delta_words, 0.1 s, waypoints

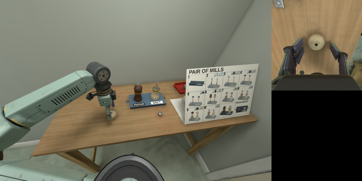R -143 424 308, 0 100 0, 16 0 -99, 75. Base. Head -9 41. Camera 1339, 0 66 75, 100 0 0

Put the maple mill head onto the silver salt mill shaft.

R down 23 away 1 tipaway 0 B500500500 E504497
